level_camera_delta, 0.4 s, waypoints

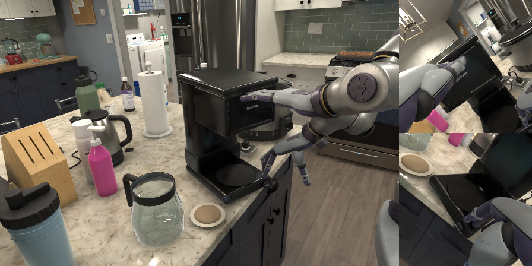R 233 484 702, 1 100 -4, -87 3 50, 106, tips 16 -12 136, 28 115 137, 6 118 137, -18 116 134. L 174 275 589, -22 91 36, 48 42 -77, 34, tips 61 -114 82, 33 -159 106, 5 -170 111, -22 -160 106. Camera 535, -3 41 91, 100 6 0

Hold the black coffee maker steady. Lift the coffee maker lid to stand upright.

R501503500499500499500t500500500m500495501 L495471507504500502501t500500500i500501500m500500500r500500501
